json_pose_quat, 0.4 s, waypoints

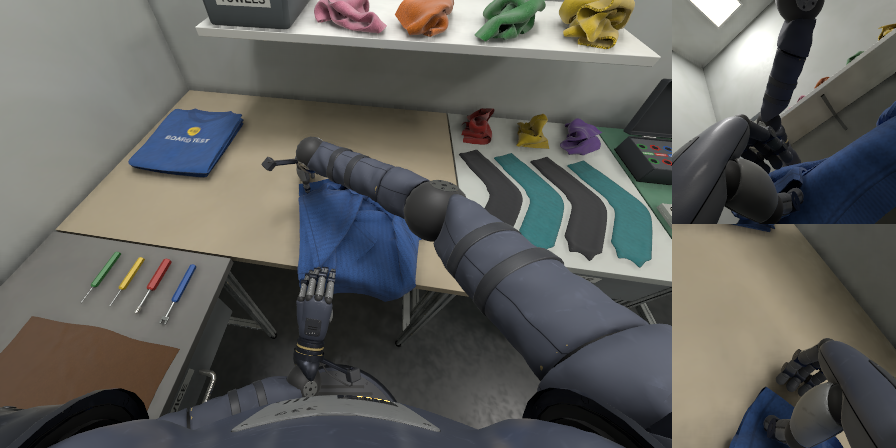R 692 93 18, 0 0 -100, 97 24 0, 36, tips 15 21 124, 21 72 125, 4 72 126, -13 73 122, -28 75 109. L 377 15 12, 96 -17 -24, -23 5 -97, 30, tips 15 -24 124, 21 -69 125, 4 -70 125, -13 -70 122, -28 -72 110. Base. Head 0 54. Camera 123 0 596, 58 0 -81, 0 -100 0
{"right": {"position": [0.692, 0.093, 0.018], "rotation": [0.001, 0.618, 0.786, 0.003], "gripper": 0.036, "thumb": [0.015, 0.021, 0.124], "index": [0.021, 0.072, 0.125], "middle": [0.004, 0.072, 0.126], "ring": [-0.013, 0.073, 0.122], "little": [-0.028, 0.075, 0.109]}, "left": {"position": [0.377, 0.015, 0.012], "rotation": [0.397, -0.505, 0.604, -0.472], "gripper": 0.030, "thumb": [0.015, -0.024, 0.124], "index": [0.021, -0.069, 0.125], "middle": [0.004, -0.070, 0.125], "ring": [-0.013, -0.070, 0.122], "little": [-0.028, -0.072, 0.110]}, "base": [0.000, 0.000, 0.000], "head": [-0.001, 0.950]}

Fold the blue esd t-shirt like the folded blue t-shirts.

{"right": {"position": [0.691, 0.093, 0.014], "gripper": 0.037, "thumb": [0.015, 0.021, 0.125], "middle": [0.004, 0.073, 0.126]}, "left": {"position": [0.383, 0.013, 0.013], "rotation": [0.397, -0.505, 0.605, -0.471], "thumb": [0.015, -0.025, 0.124]}}
